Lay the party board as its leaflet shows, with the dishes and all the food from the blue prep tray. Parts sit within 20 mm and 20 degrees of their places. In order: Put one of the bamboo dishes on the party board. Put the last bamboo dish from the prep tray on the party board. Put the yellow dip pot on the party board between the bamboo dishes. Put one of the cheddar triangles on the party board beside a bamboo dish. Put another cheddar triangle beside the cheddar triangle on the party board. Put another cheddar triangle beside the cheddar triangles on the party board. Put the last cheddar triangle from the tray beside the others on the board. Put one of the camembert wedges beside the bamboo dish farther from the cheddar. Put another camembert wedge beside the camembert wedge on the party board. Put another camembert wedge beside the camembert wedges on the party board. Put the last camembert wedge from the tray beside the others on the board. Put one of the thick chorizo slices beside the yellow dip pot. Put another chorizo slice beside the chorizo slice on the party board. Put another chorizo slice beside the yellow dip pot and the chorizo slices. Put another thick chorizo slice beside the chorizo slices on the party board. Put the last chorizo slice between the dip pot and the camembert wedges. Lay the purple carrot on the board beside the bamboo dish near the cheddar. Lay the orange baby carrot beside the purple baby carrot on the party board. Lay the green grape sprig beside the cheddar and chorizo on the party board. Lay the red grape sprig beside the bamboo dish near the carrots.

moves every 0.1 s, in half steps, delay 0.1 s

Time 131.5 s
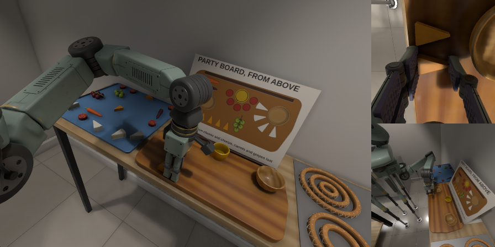C536 R508598328500600500546500589038e435545381

hold
hold
R500500500
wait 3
R500500500500500500515
R500502500500500500506
hold
hold
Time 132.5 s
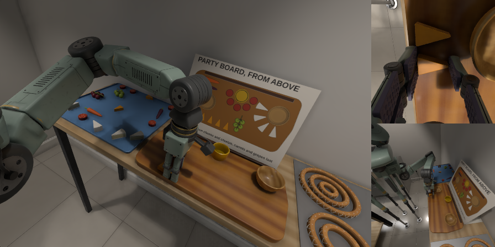C536 R508598328500600500546500589044e434545381

R499496502
R499490502
R500480500
R500462500
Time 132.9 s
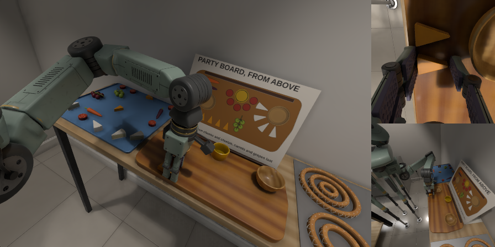C536 R508597329500600500546500589044e434544381

R499450502
R496452505500496500500
R485462517502492501500
R468480540500484500500
